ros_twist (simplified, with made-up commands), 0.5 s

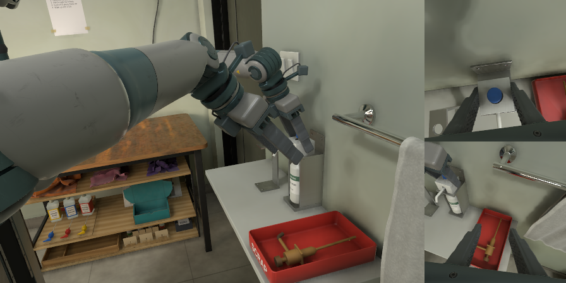R 632 -317 291, 66 15 -73, 22 -98 0, 56. L 799 -87 198, 43 1 -90, 2 -100 0, 57. Base. Camera 391 -815 522, 18 92 -34, 97 -23 -9

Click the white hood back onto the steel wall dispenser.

right_twist: {linear: {x: -0.001, y: 0.000, z: 0.000}, angular: {x: 0.00, y: 0.00, z: 0.00}}
right_gripper: {position: 0.056}
left_twist: {linear: {x: -0.002, y: -0.001, z: 0.002}, angular: {x: 0.00, y: 0.01, z: 0.00}}
left_gripper: {position: 0.090}
cmd_vel: {linear: {x: 0.000, y: 0.000}, angular: {z: 0.000}}
